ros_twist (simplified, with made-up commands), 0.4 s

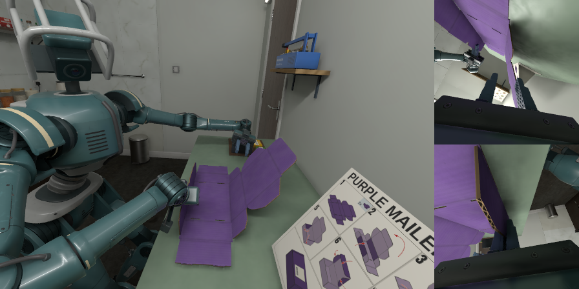R 395 -46 55, -4 72 -69, -99 -9 -4, 3. L 575 273 114, -4 -94 -33, 96 5 -27, 36. Base. Camera 549 -580 469, -10 93 -36, 99 12 5

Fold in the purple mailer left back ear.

right_twist: {linear: {x: 0.000, y: 0.000, z: 0.000}, angular: {x: 0.00, y: 0.00, z: 0.00}}
right_gripper: {position: 0.000}
left_twist: {linear: {x: 0.009, y: 0.026, z: -0.062}, angular: {x: 0.38, y: -1.22, z: -0.39}}
left_gripper: {position: 0.036}
cmd_vel: {linear: {x: 0.000, y: 0.000}, angular: {z: 0.000}}
